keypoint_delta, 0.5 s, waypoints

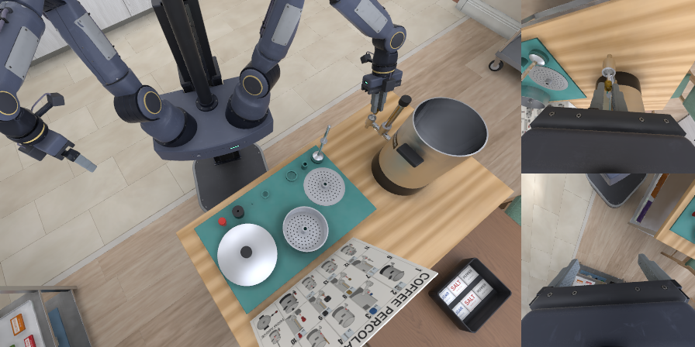R -514 579 304, 0 100 0, 91 0 -41, 110. L 376 718 556, 13 91 -40, 95 0 31, 14. Base. Camera 872, -3 91 40, 100 3 0

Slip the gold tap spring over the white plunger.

R500500500 L500512500496500499505500502
